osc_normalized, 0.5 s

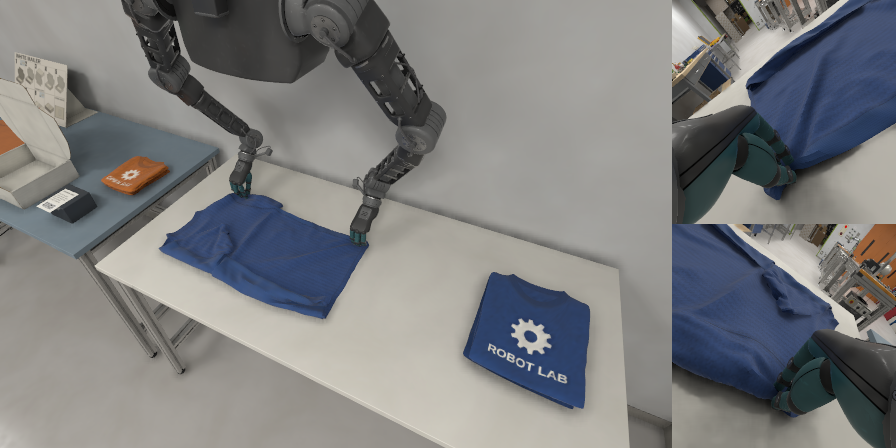R -130 -249 817, 0 1 -100, 100 -2 0, 0, tips 15 36 126, 21 53 126, 3 50 127, -13 47 122. L -106 252 816, 2 -1 -100, -100 0 -2, 1, tips 15 -38 126, 21 -56 126, 4 -51 126, -12 -47 122. Base. Camera 725 602 1745, -64 -34 -69, -46 89 0

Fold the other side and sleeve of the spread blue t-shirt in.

[0.000, 0.000, 0.000, 0.000, 0.000, 0.000, 0.99, 0.031, 0.234, -0.130, -0.011, -0.130, -0.070, 0.009, -0.067, -0.041, 0.000, 0.000, 0.000, -0.002, -0.002, 0.000, 0.000, 0.000, 0.000, 1.00, 0.031, -0.215, -0.139, -0.013, 0.159, -0.070, 0.005, 0.063, -0.045, 0.000, 0.000, 0.000, 0.000, 0.000, 0.000]
